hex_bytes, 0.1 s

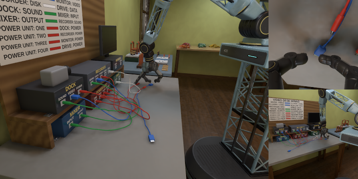R 149 389 1200, 21 96 19, -92 13 38, 23, tips 0 -24 158, 30 125 156, 0 22 160, -30 125 157. Camera 421, 1 35 94, 100 -2 0

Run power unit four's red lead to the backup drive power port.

7EF84C78877F79C811EA180081D7F38007C18338007C97E68007C5832
